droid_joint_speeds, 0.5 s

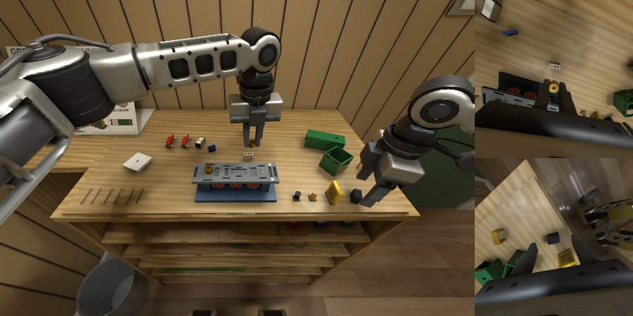R joints 99 72 -100 123 91 -88 -19, 356 -290 62, 0 0 -100, -94 35 0, 67. L joints 95 4 -90 71 94 -92 73, 475 -38 99, 0 0 -100, 9 -100 0, 18. Torso joints 397. Base. Head 0 45. Camera 121 0 392, 71 0 -71, 0 -100 0

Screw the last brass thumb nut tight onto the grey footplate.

[0.00, 0.00, 0.00, 0.00, 0.00, 0.00, 0.00, 0.39, 0.13, 0.04, 0.06, 0.47, 0.13, -0.04, 2.20, 0.92, -0.001, 0.000, 0.000, 0.000, 0.00, 0.00]
